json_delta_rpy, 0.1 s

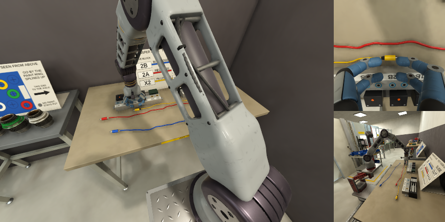R 844 198 51, 1 0 -100, -1 100 0, 26, tips 18 -21 131, 18 21 130, -18 21 130, -18 -21 131. Base. Head -17 46. Camera 284 166 532, 67 -21 -72, -30 -95 0

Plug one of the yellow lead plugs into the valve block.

{"arm": {"position": {"x": -0.1, "y": 0.8, "z": -10.0}}}
